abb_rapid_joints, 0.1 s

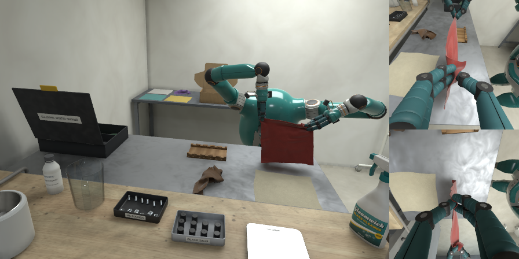R joints 152 64 -91 92 -52 93 60, 475 -103 244, 0 14 -99, -100 -1 0, 0, tips 0 -5 146, 12 5 148, -12 7 147. L joints 103 88 -52 108 -38 63 -135, 471 121 219, 1 -82 -58, -100 -1 -1, 0, tips 0 5 146, 12 -4 147, -12 -5 147. Torso joints 370. Base. Camera 1698 -242 621, -92 -15 -36, -17 98 3
T_ROB_R: MoveAbsJ [152.0,64.4,-90.8,92.1,-51.7,93.3,60.3], vmax, fine, tool0;
T_ROB_R: g_MoveTo 0.0;
T_ROB_R: Set_thumb [0.0,-5.2,146.4];
T_ROB_R: Set_index [11.5,4.5,147.5];
T_ROB_R: Set_middle [-11.5,6.6,147.5];
T_ROB_L: MoveAbsJ [103.5,88.5,-51.5,108.0,-37.7,63.3,-135.5], vmax, fine, tool0;
T_ROB_L: g_MoveTo 0.0;
T_ROB_L: Set_thumb [0.0,5.4,146.2];
T_ROB_L: Set_index [11.5,-4.5,147.1];
T_ROB_L: Set_middle [-11.5,-4.9,147.3];
Set_torso [370.2];
Set_base [0.0,0.0,0.0];

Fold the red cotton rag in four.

T_ROB_R: MoveAbsJ [152.0,66.3,-90.4,97.0,-51.5,91.9,62.9], vmax, fine, tool0;
T_ROB_R: Set_thumb [0.0,4.4,142.1];
T_ROB_R: Set_index [11.5,-3.5,144.0];
T_ROB_R: Set_middle [-11.5,-0.7,144.3];
T_ROB_L: MoveAbsJ [101.6,91.0,-50.8,112.1,-37.0,61.1,-135.3], vmax, fine, tool0;
T_ROB_L: Set_thumb [0.0,-1.8,142.8];
T_ROB_L: Set_index [11.5,1.3,144.5];
T_ROB_L: Set_middle [-11.5,1.9,144.2];
Set_base [0.0,-0.2,0.0];
